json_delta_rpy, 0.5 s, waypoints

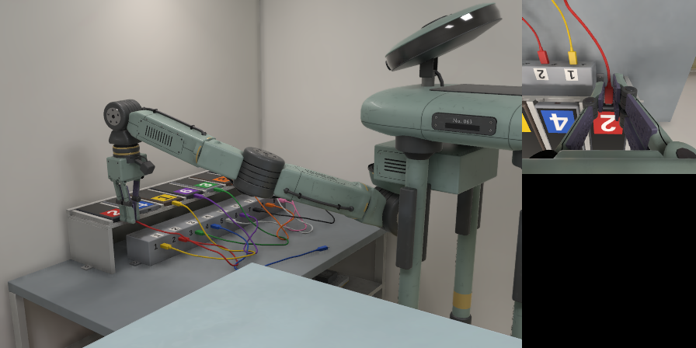R 709 422 148, 0 0 -100, -11 99 0, 12. Base. Camera -457 1178 570, 67 -70 -23, -73 -69 -2

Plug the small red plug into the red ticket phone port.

{"arm": {"position": {"x": 1.7, "y": 0.1, "z": 0.1}, "rotation": {"roll": 0.2, "pitch": -0.4, "yaw": 0.0}, "grip": 0.06}, "base": {"forward": 0.1, "left": 0.1, "turn_left": 0.0}}
